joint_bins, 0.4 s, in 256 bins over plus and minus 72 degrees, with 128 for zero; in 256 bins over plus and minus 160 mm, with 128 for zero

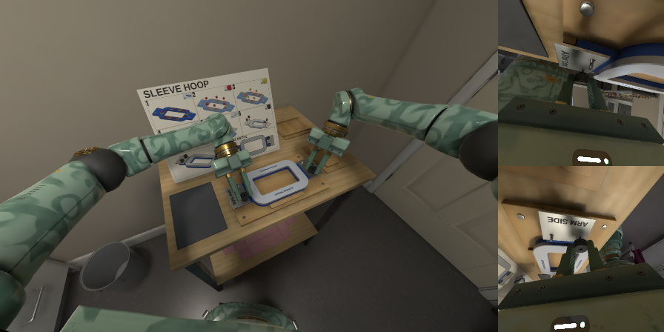R joints 99 26 -107 59 -89 106 -151, 542 -173 55, -39 27 -88, -57 -82 0, 23. L joints 77 23 -80 73 161 -114 120, 422 44 53, -68 -44 -59, 54 -84 0, 26. Torso joints 290. Base. Head 5 48. Camera 164 7 473, 66 6 -75, 9 -100 0

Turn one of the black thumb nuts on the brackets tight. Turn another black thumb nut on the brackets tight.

128 128 128 129 128 127 129 77 128 128 128 128 128 128 128 90 128 128 128 128 128 128
